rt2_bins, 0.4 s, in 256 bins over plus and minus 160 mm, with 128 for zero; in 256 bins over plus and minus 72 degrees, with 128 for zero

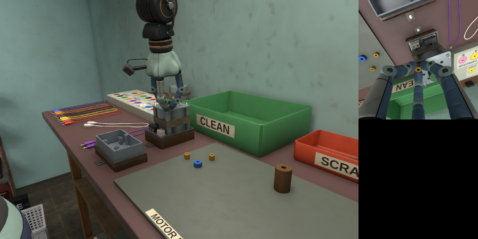R 460 143 122, 12 11 -99, 74 65 16, 8, tips 0 -12 147, 10 6 147, -10 6 147. Base. Camera 93 -427 300, 55 77 -31, 80 -59 -5

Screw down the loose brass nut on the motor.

0 127 127 127 133 141 39 255 128 128 128 128 128 128 128 128 128 128 128 128
